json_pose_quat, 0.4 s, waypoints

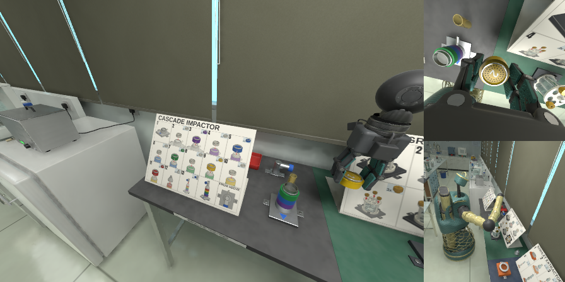R 489 -341 179, 0 0 -100, -27 -96 0, 53. Base. Camera 140 12 471, 85 12 -51, 14 -99 0
{"arm": {"position": [0.489, -0.341, 0.179], "rotation": [0.001, -0.991, 0.135, 0.000], "gripper": 0.053}, "base": [0.000, 0.000, 0.000]}

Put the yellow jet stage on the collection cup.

{"arm": {"position": [0.487, -0.343, 0.179], "rotation": [0.002, -0.991, 0.135, -0.001], "gripper": 0.045}, "base": [0.000, 0.000, 0.062]}
